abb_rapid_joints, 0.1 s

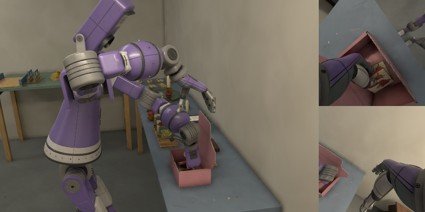R joints 17 114 8 126 93 -57 44, 391 -314 1228, 0 0 -100, 100 0 0, 96, tips 15 -12 123, 21 106 124, 4 106 125, -13 107 122. L joints 72 -12 -91 50 48 -88 -20, 436 -47 863, 10 81 -58, -14 59 80, 4, tips 15 -39 124, 23 -58 125, 6 -58 125, -10 -43 56. Torso joints 521. Base. Camera 113 -1342 1624, 14 93 -34, 99 -16 -3
T_ROB_R: MoveAbsJ [17.4,114.1,7.6,126.0,92.6,-57.4,43.7], vmax, fine, tool0;
T_ROB_R: g_MoveTo 96.0;
T_ROB_R: Set_thumb [14.9,-12.0,123.1];
T_ROB_R: Set_index [21.1,105.6,124.2];
T_ROB_R: Set_middle [3.9,106.3,125.3];
T_ROB_R: Set_ring [-12.6,106.7,121.6];
T_ROB_L: MoveAbsJ [71.9,-12.2,-91.1,50.0,47.9,-87.9,-20.4], vmax, fine, tool0;
T_ROB_L: g_MoveTo 3.6;
T_ROB_L: Set_thumb [15.0,-39.2,123.6];
T_ROB_L: Set_index [23.4,-57.6,125.0];
T_ROB_L: Set_middle [6.4,-57.9,125.0];
T_ROB_L: Set_ring [-10.3,-43.2,55.6];
Set_torso [520.9];
Set_base [0.0,0.0,0.0];

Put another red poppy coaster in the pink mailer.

T_ROB_L: MoveAbsJ [71.9,-12.0,-91.0,50.2,47.9,-87.7,-20.4], vmax, fine, tool0;
T_ROB_L: g_MoveTo 0.5;
T_ROB_L: Set_thumb [17.0,-55.1,117.6];
T_ROB_L: Set_index [22.0,-48.6,121.7];
T_ROB_L: Set_middle [5.4,-48.3,120.5];
T_ROB_L: Set_ring [-10.3,-43.3,55.7];
